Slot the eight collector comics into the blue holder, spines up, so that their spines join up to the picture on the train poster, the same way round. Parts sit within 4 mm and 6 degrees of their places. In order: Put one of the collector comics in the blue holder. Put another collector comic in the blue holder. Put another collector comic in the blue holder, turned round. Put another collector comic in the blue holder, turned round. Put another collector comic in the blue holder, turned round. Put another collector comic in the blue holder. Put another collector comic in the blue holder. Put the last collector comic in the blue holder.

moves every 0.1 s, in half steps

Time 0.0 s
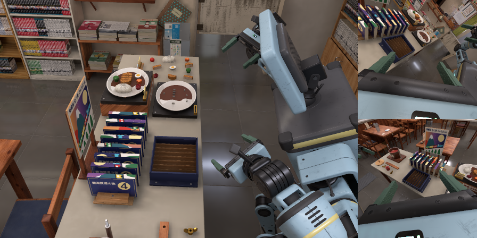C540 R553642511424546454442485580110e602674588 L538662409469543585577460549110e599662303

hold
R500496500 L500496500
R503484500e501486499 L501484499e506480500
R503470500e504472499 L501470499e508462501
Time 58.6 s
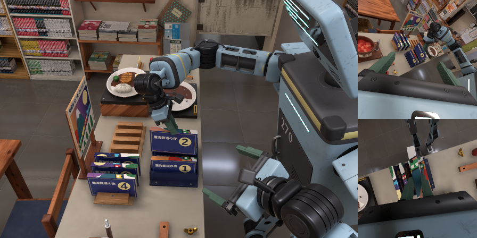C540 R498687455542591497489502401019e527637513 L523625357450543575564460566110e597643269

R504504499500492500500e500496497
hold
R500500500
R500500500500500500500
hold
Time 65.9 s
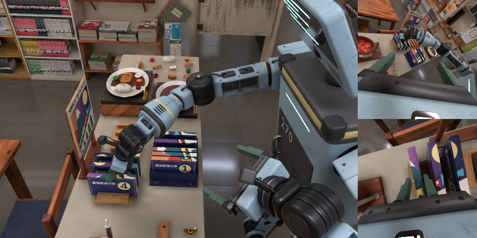C540 R440718427456590503504499600026e521652475 L523625357450542575564460566110e597642269

hold
hold
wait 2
R500496500
R500486500
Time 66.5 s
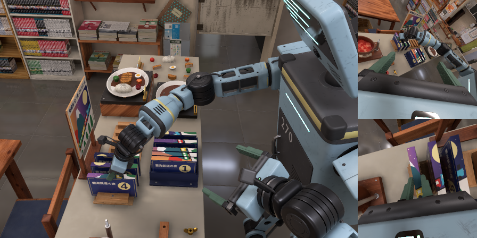C540 R440718427456590503504498600019e521652475 L523625357450543575564460566110e597642269

R500460500
R500432500
R501408501
R505396503
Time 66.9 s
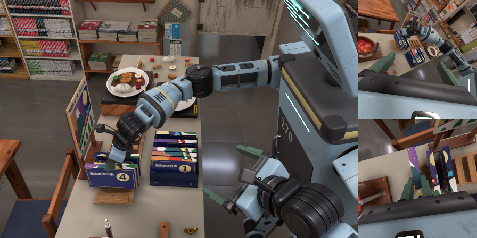C540 R440705427456590503505499600019e520646478 L523625357450542575564460566110e597642269

R515398511
R530412522
R552438537
R571462550
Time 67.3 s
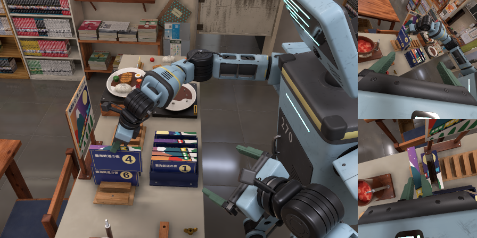C540 R446686432455589503505499600019e520636489 L523625357450542575564460565110e597642269

R584484559
R591494564
R595500565
R595502565
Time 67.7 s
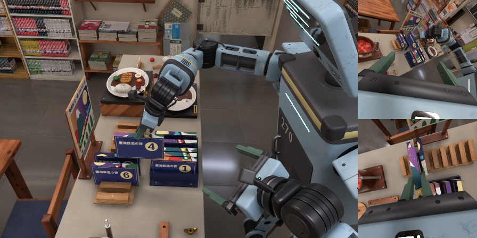C540 R467684447455589503505499600019e526636511 L523625357450542575564460565110e597642269

R594502564
R592502565e549496582
R591504564e553494578
R587508559e557500570
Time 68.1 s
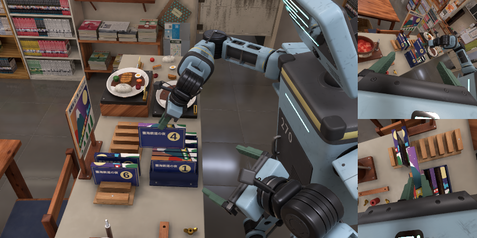C540 R487684460455589503505499600019e537635529 L523625357450542575564460565110e597643269

R572514548e549504555
R553520536
R531520520
R512508508
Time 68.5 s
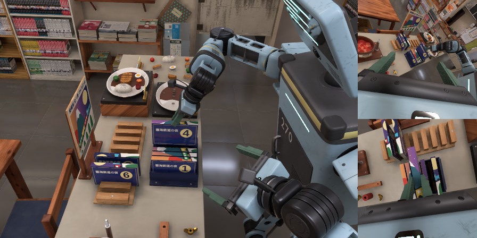C540 R497687467455589503505499600019e545637538 L523625357450542575564460566110e597643269

hold
hold
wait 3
R500506500
R500516500
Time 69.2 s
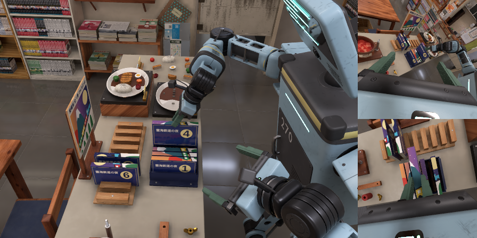C540 R497688467455589503505499600019e546637538 L523625357450542575564460566110e597642269

R500540500
R500562500
R501574501
R500574500
